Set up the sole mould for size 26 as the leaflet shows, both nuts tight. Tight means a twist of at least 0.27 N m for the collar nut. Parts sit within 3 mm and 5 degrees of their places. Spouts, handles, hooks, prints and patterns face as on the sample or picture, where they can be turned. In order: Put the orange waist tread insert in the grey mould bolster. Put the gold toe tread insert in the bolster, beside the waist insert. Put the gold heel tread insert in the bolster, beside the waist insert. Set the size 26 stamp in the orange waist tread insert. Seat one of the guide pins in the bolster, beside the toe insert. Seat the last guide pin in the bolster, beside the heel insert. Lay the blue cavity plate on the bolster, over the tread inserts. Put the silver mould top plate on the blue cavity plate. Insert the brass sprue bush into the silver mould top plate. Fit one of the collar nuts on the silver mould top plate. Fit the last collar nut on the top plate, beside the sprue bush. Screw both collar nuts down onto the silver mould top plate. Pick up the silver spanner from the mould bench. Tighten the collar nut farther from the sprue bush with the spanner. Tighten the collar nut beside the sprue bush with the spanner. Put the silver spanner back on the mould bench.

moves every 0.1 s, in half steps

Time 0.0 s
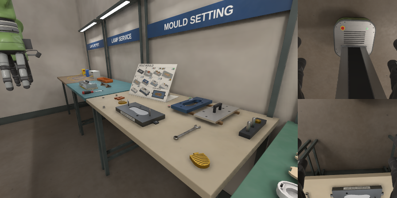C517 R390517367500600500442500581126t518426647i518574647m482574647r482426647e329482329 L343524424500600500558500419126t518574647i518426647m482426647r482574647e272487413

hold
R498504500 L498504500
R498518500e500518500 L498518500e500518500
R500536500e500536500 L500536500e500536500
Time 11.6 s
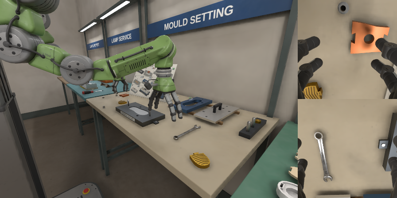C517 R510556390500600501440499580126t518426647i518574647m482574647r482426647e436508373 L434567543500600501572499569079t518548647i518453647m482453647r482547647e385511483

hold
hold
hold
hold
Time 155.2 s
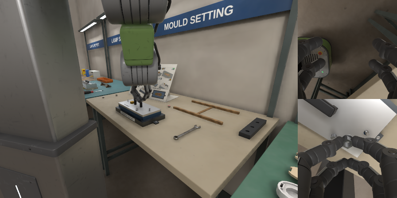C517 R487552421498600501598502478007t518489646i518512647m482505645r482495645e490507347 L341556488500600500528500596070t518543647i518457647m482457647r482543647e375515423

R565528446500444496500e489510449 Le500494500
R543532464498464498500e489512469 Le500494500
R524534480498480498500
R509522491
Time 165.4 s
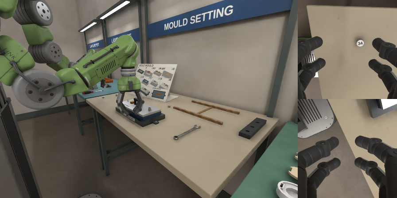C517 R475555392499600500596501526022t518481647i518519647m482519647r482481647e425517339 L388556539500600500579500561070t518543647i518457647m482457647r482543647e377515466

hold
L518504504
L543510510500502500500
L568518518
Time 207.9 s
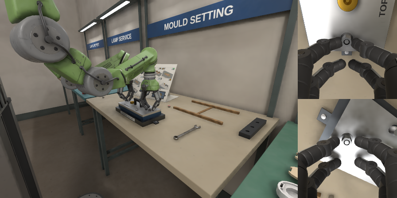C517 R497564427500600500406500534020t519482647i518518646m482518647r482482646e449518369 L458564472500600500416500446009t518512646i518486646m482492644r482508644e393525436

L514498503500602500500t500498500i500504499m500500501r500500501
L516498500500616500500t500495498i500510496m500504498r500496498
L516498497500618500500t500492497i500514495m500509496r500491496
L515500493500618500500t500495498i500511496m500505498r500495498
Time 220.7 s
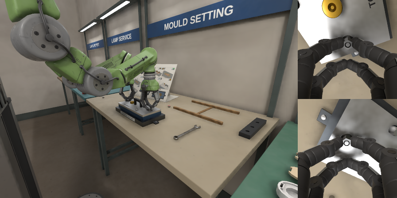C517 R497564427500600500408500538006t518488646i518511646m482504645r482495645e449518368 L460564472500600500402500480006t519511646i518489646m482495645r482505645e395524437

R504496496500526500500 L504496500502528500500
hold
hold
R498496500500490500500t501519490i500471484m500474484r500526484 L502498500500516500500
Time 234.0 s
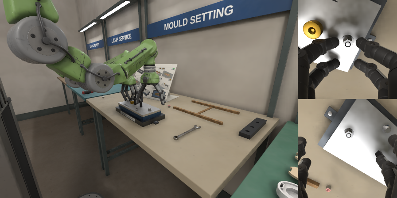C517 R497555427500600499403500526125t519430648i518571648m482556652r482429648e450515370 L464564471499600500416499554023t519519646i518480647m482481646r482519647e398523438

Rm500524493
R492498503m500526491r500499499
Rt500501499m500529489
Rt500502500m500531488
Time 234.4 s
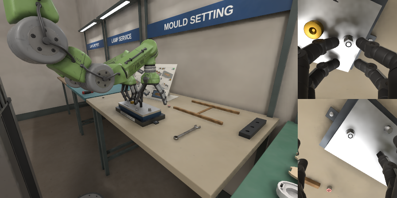C517 R497555426501600499403501526126t519425647i518574647m482559651r482427647e450515370 L464564471499600500416499554023t519519646i518480647m482481646r482519647e398523438

Rm500533486
Rm500534484
R490496503t500505500i500496499m500518491r500504500 L496494502
R501496492502506502500t500510500i500491500m500505495r500510500 L494474503
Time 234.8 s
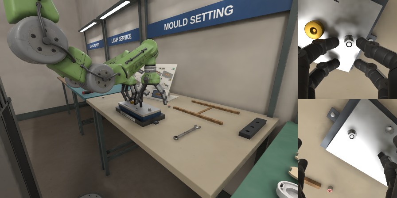C517 R498555426501600499403501526126t519428647i518573647m482563650r482427647e450515370 L464564471499600500416499554023t519519646i518480647m482481646r482519647e398523438

R516496476502514502500t500502501i500501500m500515495r500499500 L494458501
R536502458500522500500t500494500m500515496 L496454500
R553512443500526500500m500506499 L500462498
R566522430500530500500m500498501r500498500 L502478498
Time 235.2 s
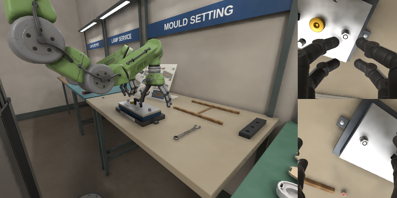C517 R504556419500600500408500539126t519427647i518574647m482578645r482427647e452516367 L463555472500600500416500554023t519519646i518480647m482481646r482519647e399520439

R573532423500534500500
R575536419500536500500
R573538421500536500500t500504500i500496500m500495501r500504500
R569536423500534498500t500510500i500491500m500490500r500510500
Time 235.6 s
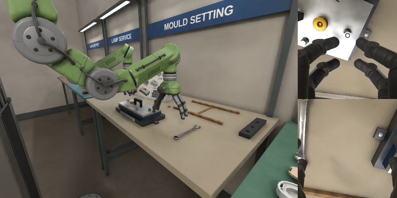C517 R520564402499600500420499561126t519427647i518572647m482573647r482427647e457519362 L464554471499600500416499554023t519519646i518480647m482481646r482519647e399519439

R564536430500532498500t500511500i500490500m500488500r500512500e515508491 Le496488498
R553534441500526498500t500510499i500490499m500490499r500511499
R542530454500520498500t500507499i500490499m500489499r500511499
R529528467500514498500t500506500i500490500m500489500r500511500
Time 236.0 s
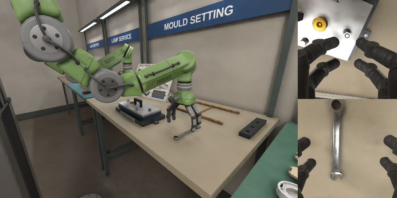C517 R532571390499600501434499575102t519441646i518558647m482558647r482442646e462520359 L463555471499600500416499554023t519519646i518480647m482481646r482519647e399517438

R518522480500510498500t500505500i500489500m500488500r500513500
Rt500506500i500488500m500487498r500513497
Rt500508500i500489496m500488493r500512492
R496498500t500508500i500489490m500487487r500513486
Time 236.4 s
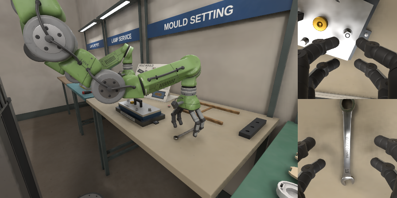C517 R534574387500600501437499578080t518448647i518544646m482542644r482459643e463520358 L463555471499600500416499554023t519519646i518480647m482481646r482519647e399517438

Rt500509499i500487485m500488487r500512488
Rt500509494i500489488m500489491r500511492
Rt500509491i500489493m500490496r500510497
Rt500510488i500490498m500491499r500506499
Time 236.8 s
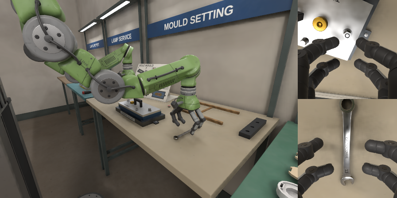C517 R534574387500600500437500578052t518461641i518529631m482527631r482473631e463520358 L463554471499600500416499554023t519519646i518480647m482481646r482519647e399517438

Rt500511490i500494500m500495500r500505500
Rt500510493i500495500m500496500r500504500
Rt500508497i500496500
Rt500507499m500498500r500502500
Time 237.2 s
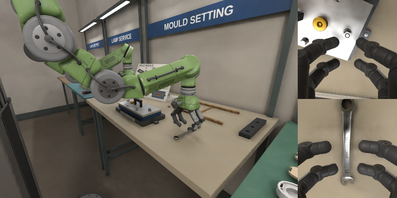C517 R534574387500600500437500578032t518474631i518521631m482521631r482479631e463520358 L463554471499600500416499554023t519519646i518480647m482481646r482519647e399517438

Rt500505500
R498498500t500504500
Rt500501499i500497498m500496498r500504498
Rt500499500i500501500m500499500r500501500
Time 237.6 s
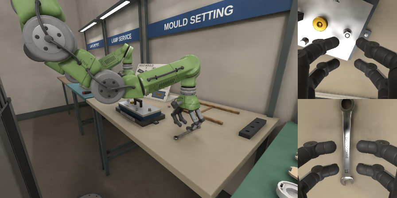C517 R534574387500600500437500578024t518479630i518519630m482519630r482480630e463520358 L463554471499600500416499554023t519519646i518480647m482481646r482519647e399517438

Rt500501500i500501500m500501500
Rm500502501r500498501
hold
Rr500499500
Re502514502
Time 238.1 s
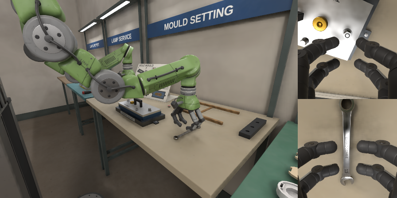C517 R534574387500600500437500578024t518480630i518520630m482520631r482480631e463520358 L463554471499600500416499554023t519519646i518480647m482481646r482519647e399517438

R498512498500502500500
R498530498500506500500
R500536498
R498536498
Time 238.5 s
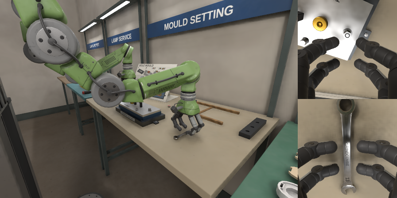C517 R534580387500600500439500579024t518480630i518520630m482520631r482480631e463523358 L463554471499600500416499554023t519519646i518480647m482481646r482519647e399518438

R498524500
hold
hold
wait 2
R496500500t500503500i500498500m500498500r500502500
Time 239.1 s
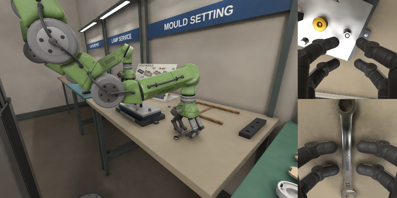C517 R534582387500600500439500579024t518480630i518520630m482520630r482480630e463523358 L463554471499600500416499554023t519519646i518480647m482481646r482519647e399518438

Rt500505500i500495500m500495500r500505500
hold
Rt500503500i500496500m500495500r500505500
Rt500502500i500496500m500495500r500505500
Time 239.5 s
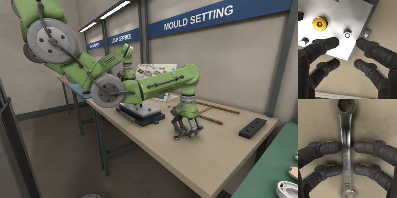C517 R534582387500600500439500579014t518485630i518515630m482515630r482485630e462523358 L463554471499600500416499554023t519519646i518480647m482481646r482519647e399518438

Rt500502500i500496500
Rt500503501i500496501m500495501r500505501
Rt500503500i500500501m500501500r500499500
R498500498t500501499i500496498m500496498r500504498
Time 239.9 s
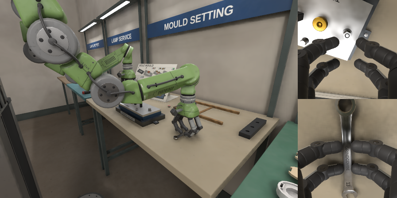C517 R534582387500600501439500579009t518487631i518513631m482513631r482487631e462523358 L463554471499600500416499554023t519519646i518480647m482481646r482519647e399518438

R498502498498500500500t500501497i500495496m500494496r500506496
Rt500503498i500494497m500493497r500507497
Rt500503499r500506498
hold
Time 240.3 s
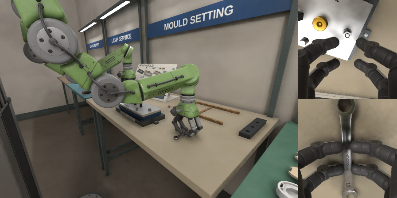C517 R534582387500600500439500579008t518488630i518511630m482512630r482488630e462523358 L463554471499600500416499554023t519519646i518480647m482481646r482519647e399518438

hold
hold
R498484500e502510502
R498468500500498500500e504508502
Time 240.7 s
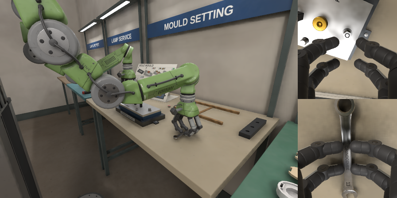C517 R534580387500600500439500579007t518488630i518511630m482511630r482488631e462524358 L463555471499600500416499554023t519519646i518480647m482481646r482519647e399518439

R499456506500486500500e507498505
R495454513500474500500e507488507
R492464519500466500500
R492474521500464500500t500503498i500495498m500494497r500507496
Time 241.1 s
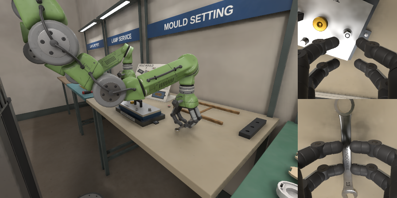C517 R533573390500600500425500566007t518488630i518511630m482511630r482488631e463523359 L463554471499600500416499554023t519519646i518480647m482481646r482519647e399518438

R492482521500462500500t500504498i500494497m500493496r500508495
R492486519500460500500t500503498i500495498m500494497r500507496
R492488519500460500500
R492488519500462500500
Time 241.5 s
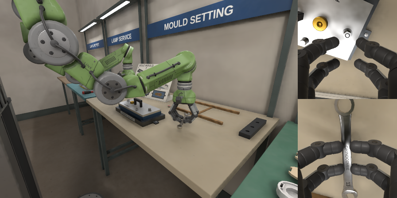C517 R532570394500600500410500543007t518488630i518511630m482511630r482488631e463522361 L463555471499600500416499554023t519519646i518480647m482481646r482519647e399518439

R492488521500462500500
R492490521500462500500
R492490519500462500500
R492490519500462500500
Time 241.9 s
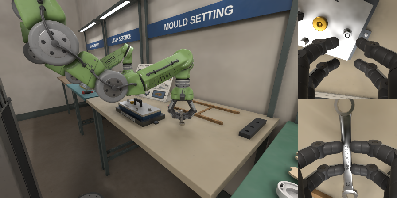C517 R531568399500600500401500516007t518488630i518511630m482511630r482488631e464521363 L463554471499600500416499554023t519519646i518480647m482481646r482519647e399518438

R492490519500460500500
R494488521502460500500
R492490521502462500500
R492490521500462500500
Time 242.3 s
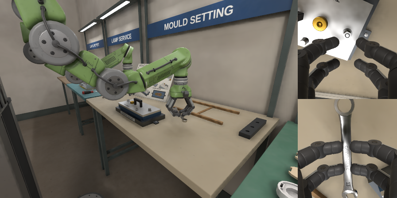C517 R529567403500600500401500488007t518488630i518511630m482511630r482488631e464520365 L463554471499600500416499554023t519519646i518480647m482481646r482519647e399518438

R492490519500462500500
R494488519500462500500
R492490519500460500500
R492488521500460500500
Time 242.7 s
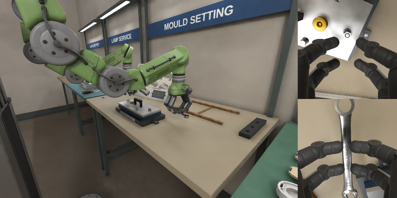C517 R528565407500600500408500460007t518488630i518511630m482511630r482488631e464518367 L463554471499600500416499554023t519519646i518480647m482481646r482519647e399518438

R492490519500462500500
R492490521502462500500
R492490521502462500500
R492490519500462500500
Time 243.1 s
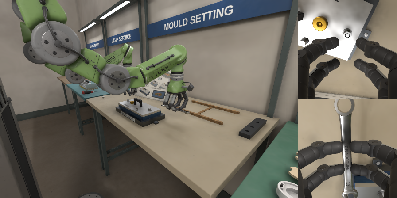C517 R527563412500600500423500437007t518488630i518511630m482511630r482488631e465516368 L463554471499600500416499554023t519519646i518480647m482481646r482519647e399518438

R492488519500462500500
R492488519500460500500
R492490519500460500500
R492490519500462500500
